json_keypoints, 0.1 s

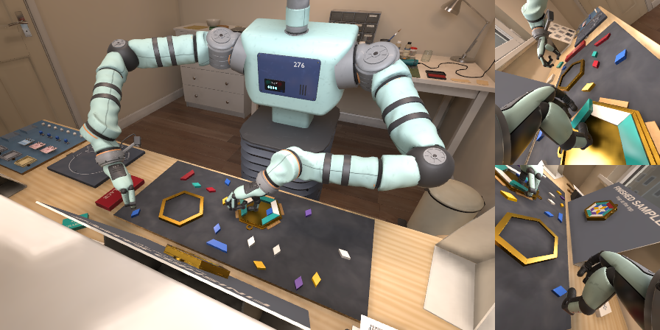R 563 -269 54, 2 3 -100, 57 82 4, 15, tips 15 20 91, 14 58 91, 5 37 62. L 431 -8 13, 5 -9 -99, -49 87 -10, 15, tips 14 -20 90, 14 -59 91, 6 -37 58. Base. Camera 891 210 543, -74 -33 -59, -41 91 1
{"right": {"points": [560.7, -272.5, 174.3, 553.3, -283.1, 53.7, 573.4, -254.1, 55.1], "thumb": [14.6, 19.6, 90.7], "index": [14.1, 58.4, 91.4], "middle": [5.3, 36.5, 62.0]}, "left": {"points": [425.3, 2.4, 132.4, 422.9, 6.7, 11.3, 440.0, -23.4, 14.9], "thumb": [14.2, -20.2, 90.2], "index": [14.1, -58.8, 91.2], "middle": [5.6, -36.6, 58.4]}, "base": [0.0, 0.0, 0.000]}

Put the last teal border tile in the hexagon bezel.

{"right": {"points": [560.6, -272.4, 174.4, 553.1, -283.1, 53.8, 573.5, -253.9, 55.1], "thumb": [14.2, 19.0, 91.3], "index": [14.2, 59.3, 91.3], "middle": [5.3, 36.5, 62.1]}, "left": {"points": [425.1, 3.1, 132.7, 422.7, 7.5, 11.5, 440.0, -22.9, 15.2], "thumb": [13.8, -20.2, 90.3], "index": [13.9, -58.9, 91.3], "middle": [5.6, -36.5, 61.9]}, "base": [0.1, -0.2, 0.000]}
